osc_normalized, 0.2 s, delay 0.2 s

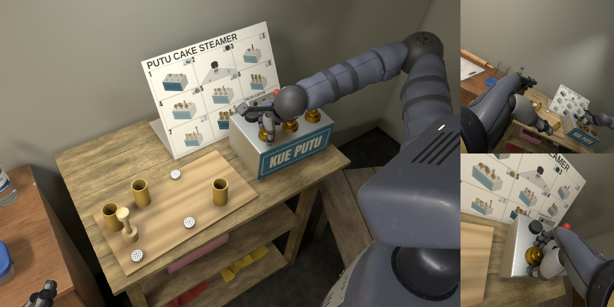R 470 -331 136, 0 0 -100, 69 -73 0, 48, tips 15 15 124, 24 78 126, 6 78 126, -10 41 61, -22 39 57. L 350 292 401, 22 -92 -32, -97 -18 -15, 96, tips 15 12 123, 21 -106 124, 4 -106 125, -13 -107 122, -28 -104 102. Camera 133 315 859, 38 -54 -75, -80 -59 2

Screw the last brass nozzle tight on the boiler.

[-0.001, -0.003, 0.002, -0.004, 0.003, 0.584, 0.01, 0.000, 0.000, 0.000, 0.000, 0.000, 0.000, 0.000, 0.000, 0.000, 0.000, -0.001, 0.008, 0.000, 0.000, 0.000, 0.000, 0.000, 0.000, 0.000, 0.000, 0.000, -1.00, 0.000, 0.000, 0.000, 0.000, 0.000, 0.000, 0.000, 0.000, 0.000, 0.000, 0.000, 0.000, 0.000, 0.000, 0.000]
